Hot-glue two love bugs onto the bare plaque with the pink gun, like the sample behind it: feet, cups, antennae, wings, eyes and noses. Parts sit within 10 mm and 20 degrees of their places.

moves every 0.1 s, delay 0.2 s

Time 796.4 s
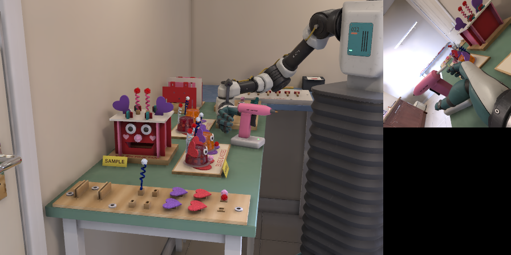C516 R544589590562507422422497437087t515496624i521597625m504598625r487598622l472597606e592568693

R522502473t500509501i500494501r500498500
R517501480t500502500i500498500
R511500486t500510500i500494500m500497500
R505499493t500498500i500501500m499500500
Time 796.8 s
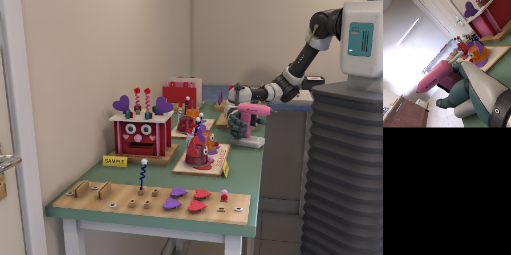C516 R553590579564507423423497436074t515503625i521591626m504593625r487593622l472595607e600578684

R502499497
Rm500501500
Rt500498499
hold
Rt501505500i500487500m500486500r500485500l497498501
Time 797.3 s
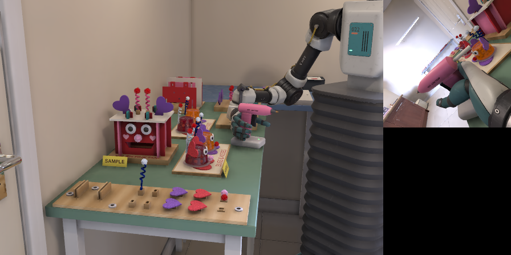C516 R554591576564507423423497436075t515502625i521592626m504592625r487593622l472594607e603580681

Ri501484501m499488502r498485501l496486504
Rt501504500i502492502m498492503r498482499l497483505
Ri501492502m499492503r499483497l498483503
Ri500492501m500490501r501483496l501484501
Ri499488500m501488500r502484495l501483500
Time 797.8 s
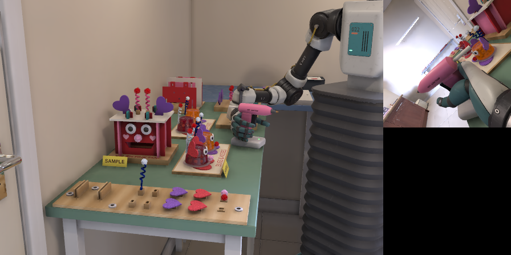C516 R554591576564507423423497436059t516507625i523580627m503581628r486575621l468580612e603580681

Ri499487499m501487498r502485493l505485499
Ri499487498m501487498r502486492l506486497
Ri499487497m501487497r502486491l507487496
Ri499492498r502487490l506487495
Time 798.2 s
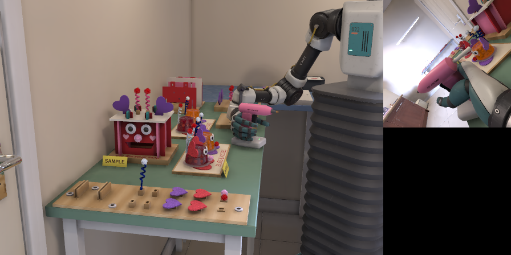C516 R554591576564507423423497436043t516507624i522564628m504565628r488553614l471559612e603580681

Rm500496499r502488490l506487494
Ri500499500r501489489l505487493
Rr501491488l505488492
Rt502513500i500493496m500492494r500496492l500502499
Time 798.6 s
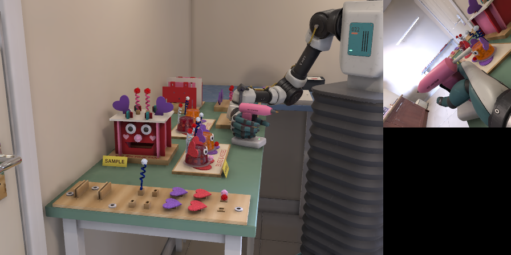C516 R554591576564507423423497436033t516507624i521555625m504555625r490538603l478544606e603580681

Rm501487492r501493487l502500498
Rt502519499i500493496m501489492r501494487l504496495
Rt501515500i499494496m500493493r501495488l504493493
Rt500509501i499494496m500496495r500499492l504493493
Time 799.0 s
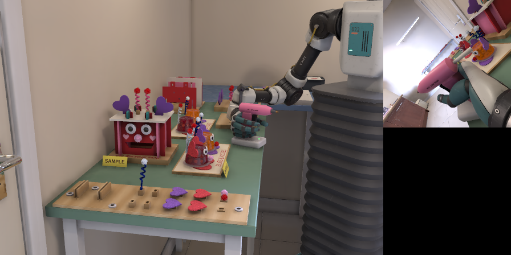C516 R554591576564507423423497436017t517516625i521549622m505547620r491529590l480538601e603580681

Rt498503501i500495496m500497495r500499491l503493492
Rt497493501i500496496m500498495r500499490l502493492
Rt495483500i500497496m500498495r501499490l502494492
Rt495476499i500497496m500498495r500500491
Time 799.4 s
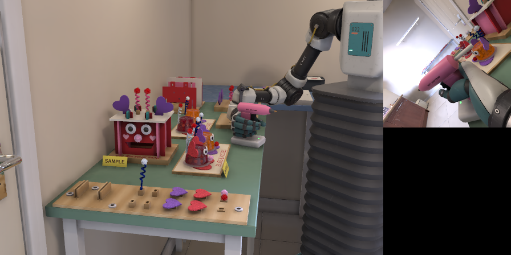C516 R554590576564507423423497436000t518526625i520541617m505539612r492525577l482529593e603580681

Rt496476497i500498496m500499495l503498496
hold
Rt494519498i500498495m500500497
Ri500497495
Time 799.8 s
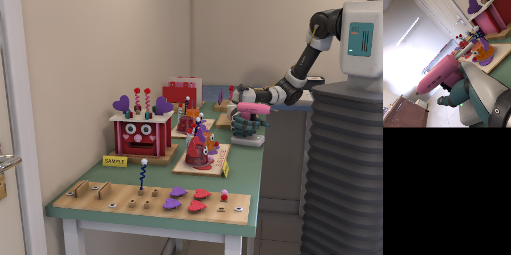C516 R554591576564507423423497436022t512500624i520537611m505537605r492523573l482526588e603580681

Ri500497495
R501492499t499508499i499498495
R501479499t500506500
R495469503502501500500t501505500
